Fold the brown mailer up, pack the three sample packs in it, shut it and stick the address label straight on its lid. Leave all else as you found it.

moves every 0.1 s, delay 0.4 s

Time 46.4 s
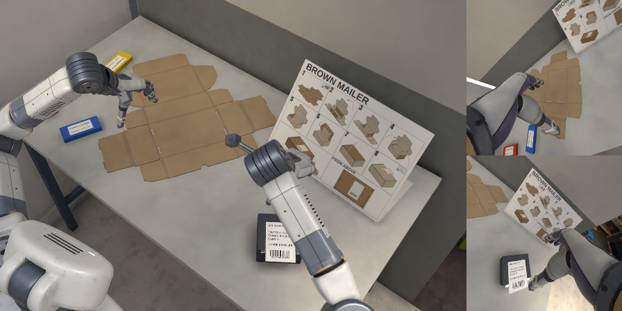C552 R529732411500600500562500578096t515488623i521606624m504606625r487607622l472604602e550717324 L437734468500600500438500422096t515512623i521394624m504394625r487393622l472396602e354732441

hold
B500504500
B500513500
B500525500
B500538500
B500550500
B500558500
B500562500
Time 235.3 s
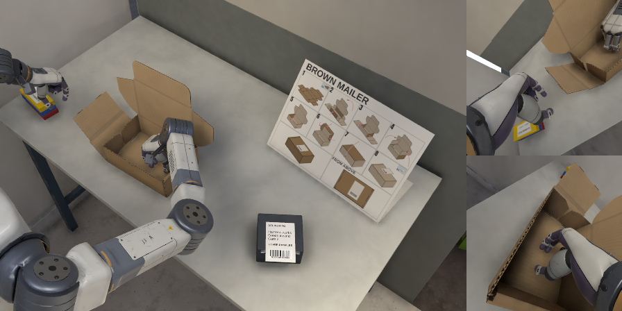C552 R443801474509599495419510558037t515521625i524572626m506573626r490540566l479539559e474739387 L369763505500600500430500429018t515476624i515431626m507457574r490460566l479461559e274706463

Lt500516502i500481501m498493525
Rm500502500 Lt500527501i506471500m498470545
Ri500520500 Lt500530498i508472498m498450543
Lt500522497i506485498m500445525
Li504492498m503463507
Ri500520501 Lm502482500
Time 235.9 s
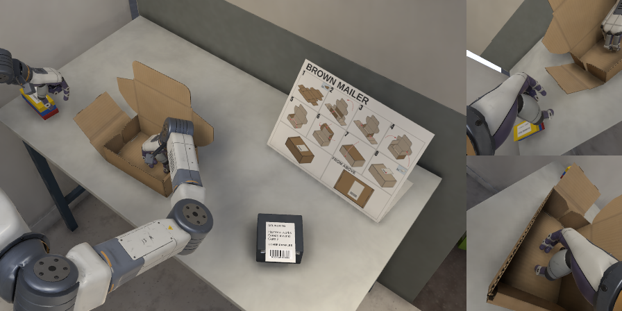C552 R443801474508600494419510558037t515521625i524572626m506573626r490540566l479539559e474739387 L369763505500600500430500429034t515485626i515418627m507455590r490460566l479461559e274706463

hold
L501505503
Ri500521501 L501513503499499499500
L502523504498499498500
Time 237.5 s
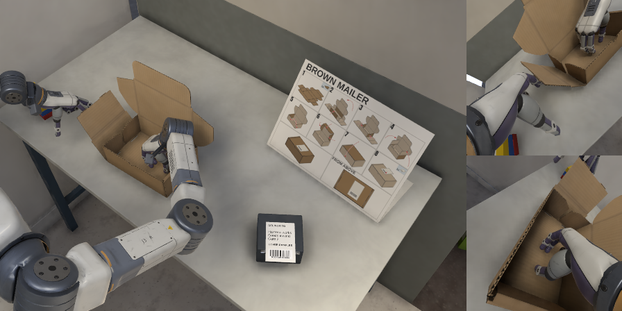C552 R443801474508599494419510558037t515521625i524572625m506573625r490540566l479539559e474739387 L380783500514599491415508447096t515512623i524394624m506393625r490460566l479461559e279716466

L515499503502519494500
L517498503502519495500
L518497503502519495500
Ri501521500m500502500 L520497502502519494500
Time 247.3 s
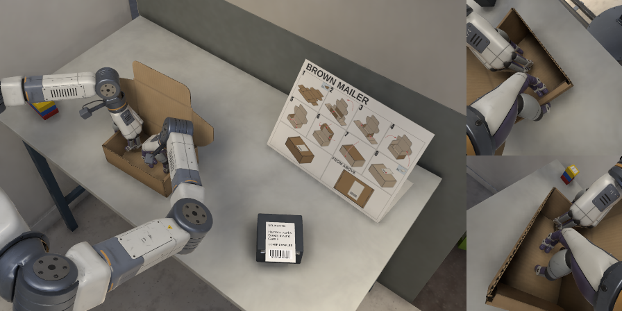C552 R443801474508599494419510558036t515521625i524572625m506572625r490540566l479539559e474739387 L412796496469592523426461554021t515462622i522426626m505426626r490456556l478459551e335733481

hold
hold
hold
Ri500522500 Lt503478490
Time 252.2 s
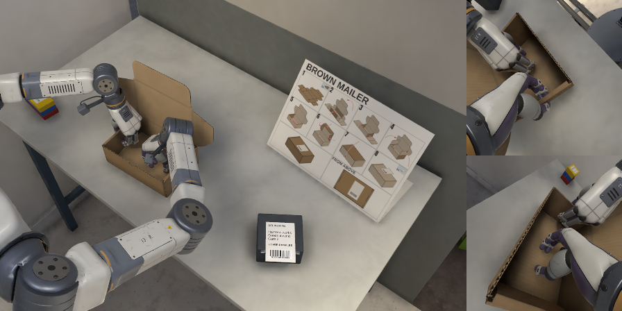C552 R443801474509599494419510558036t515521625i524572625m506572625r490540566l479539559e474739387 L412794496470593522425462555007t515460622i523439624m506439623r490457555l478458551e334731482

L503511502
L503512502
L503512502i500504499m500506498
Li500503499
Lt504476489i499505498
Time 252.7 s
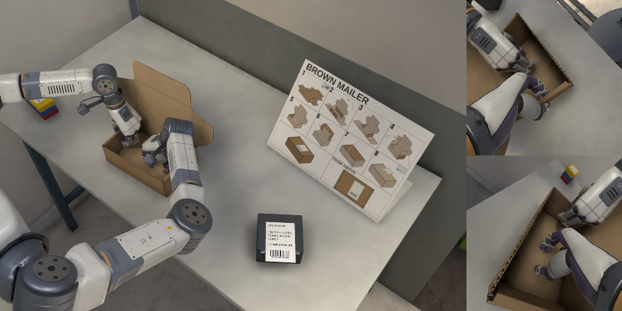C552 R443801474509599494420510558037t515521625i524572625m506573625r490540566l479539559e474739387 L412794496470593522425463555006t515460622i523439624m506439622r490457555l478458551e334731482

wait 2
Rm501500501 L503508501t502483493i500503499m500504499
L503505501t500495498i500501500m500501500
L503503501t500501500i500499500m500499500
Rm500500501 L504501501t500503500i500496500m500496500
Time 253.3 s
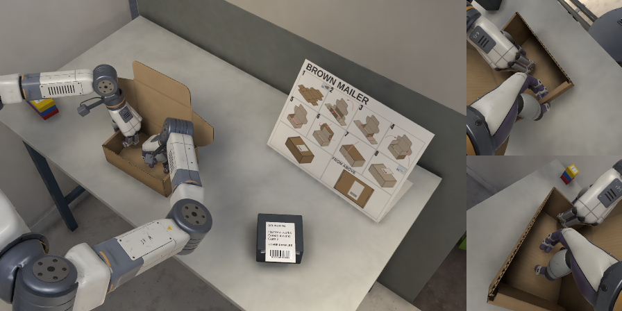C552 R443801474508599494420510559037t515521625i523572625m506573625r490540566l479539559e474739387 L412794496471593522425463555006t515461622i522440623m506440622r490457555l478458551e334731481

L504499501
L503498501m500499500
Li500502500
Rm500499500 L502501503i500504500m500502500
hold
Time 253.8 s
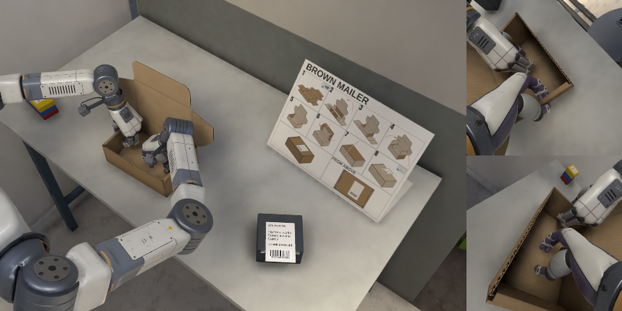C552 R443801474508599494419510558037t515521625i524572625m507573625r490540566l479539559e474739387 L413794496470593522425462555013t515466623i523438623m506438622r490457555l478458551e334731482

hold
Rm499500500 L501498503498500498500t500497499
L501494503496500495500
L500493504494499492500
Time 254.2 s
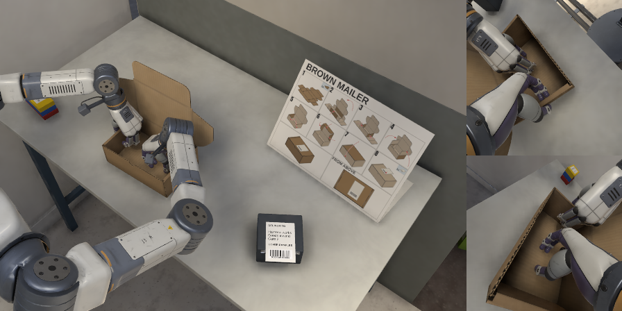C552 R443801474508599494419510558037t515521625i524572625m507573625r490540566l479539559e474739387 L413793496470593522425462555014t515467623i523438623m506438622r490457555l478458551e334731482

L499494505492500489500
L498497505489500487500t500496499
L497500506488500486500
L497502506488500485500
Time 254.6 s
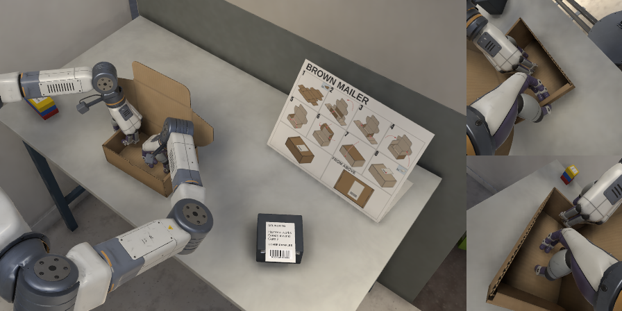C552 R443801474508599494419510558037t515521625i524572625m506572625r490540566l479539559e474739387 L413791496473594520424466556012t515467623i523440623m506438622r490457555l478458551e333731482

L497504506488500484500t500497499
Rm501500500 L497506506489500485500
L497507507490500487500
L498510506491500488500t500499499
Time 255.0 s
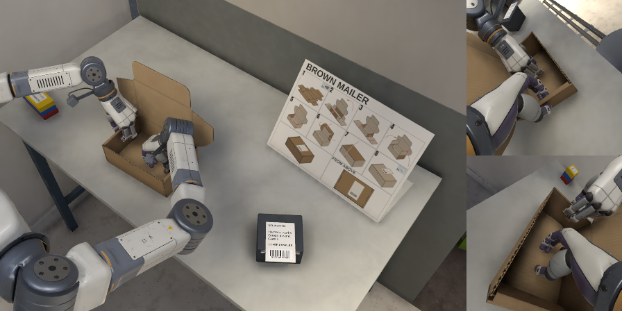C552 R443801474508599494419510558037t515521625i524572625m506572625r490540566l479539559e474739387 L413789496490599507420488559011t515465623i523440623m506438622r490457555l478458551e326733480

L499513505492500490500t500501500
L500516504495500495500t500502501
Ri500521501 L500516503t500502501
L500519503499500501500e503502499
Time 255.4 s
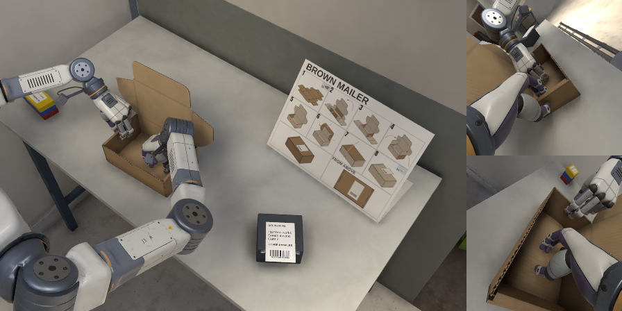C552 R443801474508600494419510558037t515521625i524572625m506572625r490540566l479539559e474739387 L412790497512599492420514559009t515463622i523439623m506439622r490457555l478458551e320738477

L500522503i500502500
Ri501520501 L499523504i500501500
L499524504
Ri502520501
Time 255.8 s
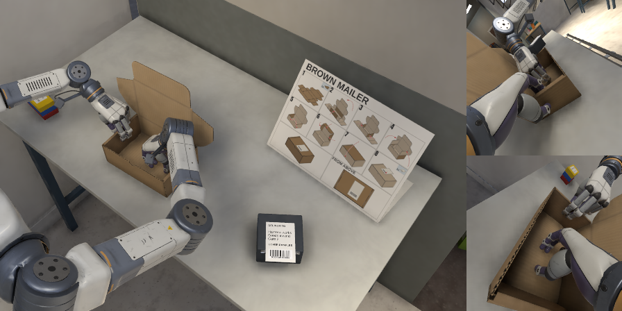C552 R443801474508599494419510558037t515521625i523573625m507572625r490540566l479539559e474739387 L412792497522596486422526557011t515465622i523439623m506438622r490457555l478458551e320741475

Ri502519501 Lr500501501
Ri503519501
hold
R502519501t500498500i503521500m500502500
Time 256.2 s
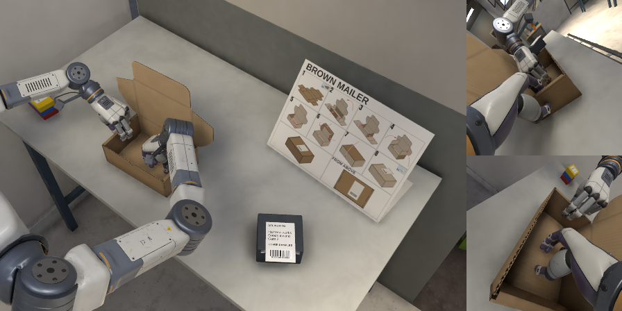C552 R443801473509599495420510559037t515521625i523574626m507572625r490540566l479539559e473739387 L412793497525596487423527558011t515465623i523441623m506438622r490457555l478458551e320741475

R502509501497500498500
R502496501498501498500
R501477502499501500500
R502459504500502501500i500497500 L498523503
R502451505501504502500i498484500
R502454505501507502500i498483500e516479496 Lr501500501
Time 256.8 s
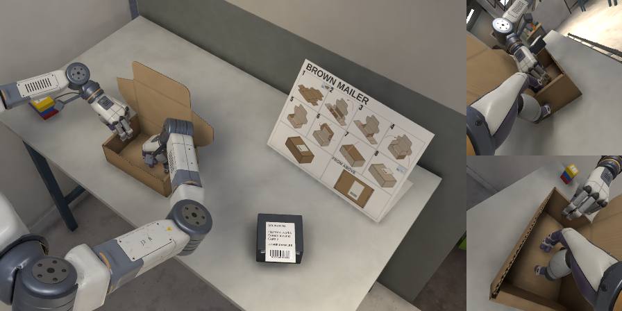C552 R443800473509599494420511559040t515520625i523576626m507574625r490540566l479539559e474739387 L413793497525596488423528558011t515465623i523441623m506438622r490458555l478458551e320741475

R502455506501511502500i499488499
R502457506501516502500
R501460507501520502500 Lr500500502
R501462508501524501500
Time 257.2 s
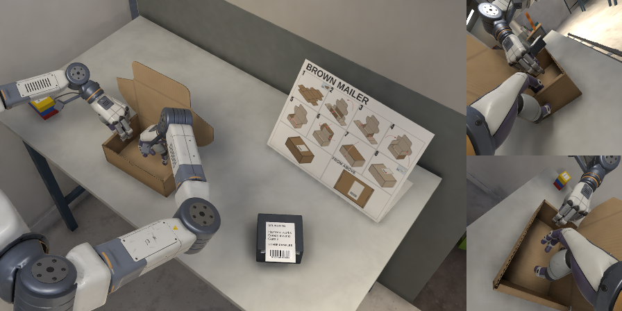C552 R443786473508600495422509562046t515519625i525586626m507574625r490540566l479539559e479734385 L412793497525596488424528558011t515465623i523440623m506438622r490458555l478458551e319741475

R501463508501526501500
R501464508501527501500
R501463509501528501500 Li500499500
R501464509501529501500
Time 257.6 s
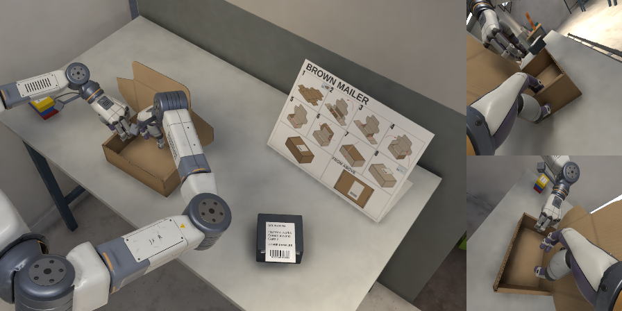C552 R443764474504600496440505580041t515519625i524574625m507574625r490540566l479539559e486725383 L412793497525596488424528558011t515465623i523440623m506438622r490457555l478458551e319741475

R500464509501528501500
R500464509501528501500e496475512
R502464511501528501500e492472516 Li500501500r500500501
R504465514501528501500
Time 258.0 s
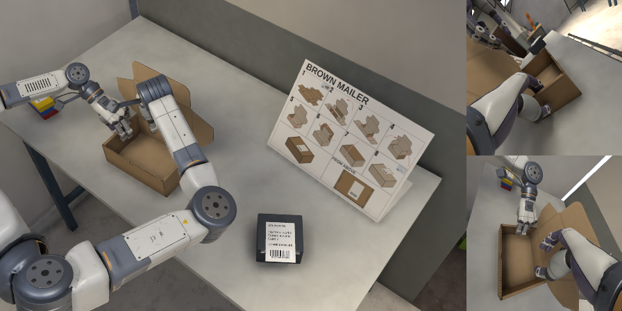C552 R443747475502600498475503597041t515519625i524574625m507574625r490540566l479539559e487717384 L412793497526596488424528558011t515465623i523440623m506438622r490457555l478458551e319741475

R508468521500527501500
R513472529499527500500
R519482537499523500500
R523492541500517500500
